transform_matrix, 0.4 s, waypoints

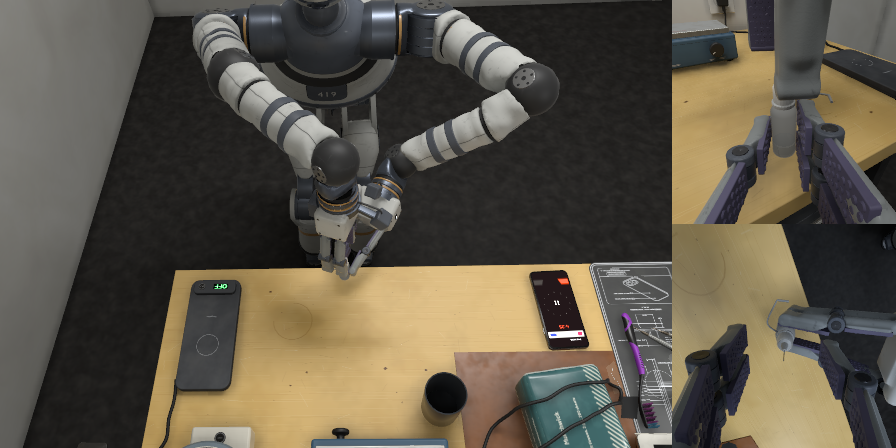R 528 35 115, 4 1 -100, -93 37 -3, 58. L 517 44 52, 85 -47 -25, -48 -87 -1, 19. Camera 1020 60 936, -55 -4 -83, 0 100 -4
right matrix: -0.365 -0.930 0.037 0.528 -0.931 0.366 0.007 0.035 -0.020 -0.032 -0.999 0.115; gripper: 0.058
left matrix: 0.214 -0.485 0.848 0.517 -0.125 -0.875 -0.469 0.044 0.969 -0.005 -0.248 0.052; gripper: 0.019

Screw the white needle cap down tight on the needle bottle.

right matrix: -0.167 -0.978 0.123 0.502 -0.983 0.175 0.056 -0.032 -0.077 -0.112 -0.991 0.151; gripper: 0.060
left matrix: 0.214 -0.484 0.848 0.527 -0.125 -0.875 -0.468 0.055 0.969 -0.006 -0.248 0.051; gripper: 0.014
